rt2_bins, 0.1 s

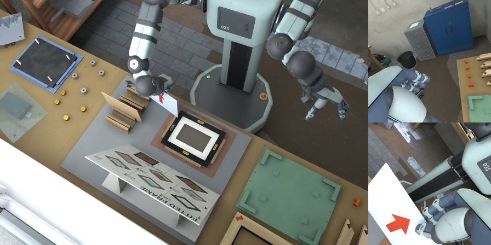R 460 -158 189, 8 -1 -100, -99 11 -8, 0, tips 13 33 105, 19 45 105, 5 42 106, -8 35 49. L 439 386 383, 38 18 -91, 43 -90 0, 81, tips 13 10 103, 18 -89 104, 3 -89 105, -11 -90 102. Base. Camera 934 213 1265, -33 -21 -92, -41 91 -6

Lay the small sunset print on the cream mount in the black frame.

0 129 144 128 128 128 128 254 128 128 128 128 128 128 128 128 128 128 128 128 128 128 128 128 128 128 0 128 128 128 128 128 128 128 128 128 128 128 128 128 128 128
